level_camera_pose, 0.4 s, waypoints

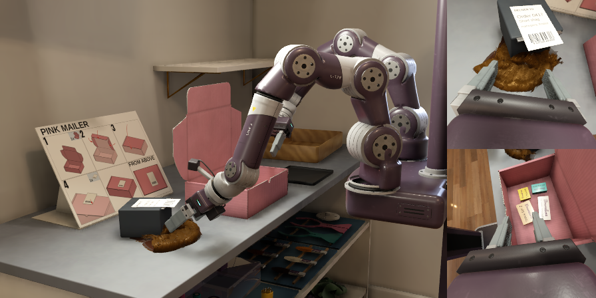R 133 349 1747, -40 69 -60, -83 0 55, 45. L -99 446 1356, -63 65 43, 56 0 83, 94. Base. Camera 1303, 0 19 98, 100 0 0
R533587687460569440417500555045 L475612589437565543556500583094 B500500500

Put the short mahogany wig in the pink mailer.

L474616590436564543556500583094
